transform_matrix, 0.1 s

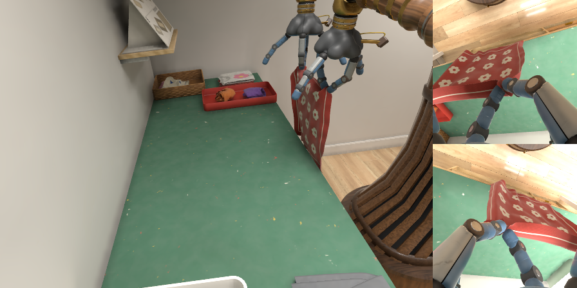R 505 -127 293, 5 13 -99, 41 90 14, 0, tips 0 -11 179, 141 0 160, -1 8 176, -140 0 160. L 498 105 292, 6 -12 -99, -46 88 -14, 0, tips 0 8 177, 139 0 161, 0 -12 179, -140 0 160. Base. Camera 867 926 644, 0 -85 -52, -99 7 -10
right matrix: -0.910 0.411 0.054 0.505 0.414 0.901 0.127 -0.127 0.003 0.138 -0.990 0.293; gripper: 0.000; thumb: 0.000 -0.011 0.179; index: 0.141 0.000 0.160; middle: -0.001 0.008 0.176; ring: -0.140 0.000 0.160
left matrix: -0.886 -0.459 0.062 0.498 -0.463 0.878 -0.123 0.105 0.002 -0.138 -0.990 0.292; gripper: 0.000; thumb: 0.000 0.008 0.177; index: 0.139 0.000 0.161; middle: 0.000 -0.012 0.179; ring: -0.140 0.000 0.160
base: 0.000 0.000 0.000

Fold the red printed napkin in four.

right matrix: -0.910 0.411 0.057 0.519 0.415 0.901 0.128 -0.126 0.001 0.140 -0.990 0.292; thumb: 0.000 -0.006 0.176; middle: 0.000 -0.001 0.171
left matrix: -0.886 -0.459 0.065 0.511 -0.464 0.877 -0.123 0.106 -0.001 -0.139 -0.990 0.292; thumb: 0.000 0.003 0.174; index: 0.140 0.000 0.160; middle: 0.000 -0.003 0.174
